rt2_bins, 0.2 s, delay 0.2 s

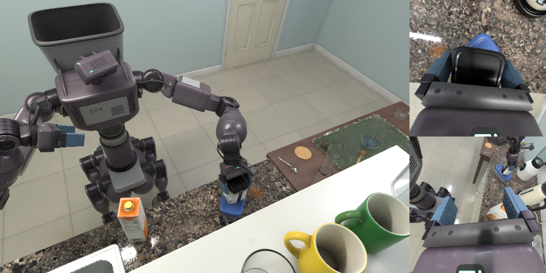R 468 -114 405, -6 88 -46, 88 27 39, 94. L 718 367 160, 51 0 -86, -1 -100 0, 94. Camera 1115 -11 1007, -59 33 -74, 44 90 5

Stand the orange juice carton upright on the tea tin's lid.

0 128 128 128 128 128 128 0 116 128 148 128 128 128 0
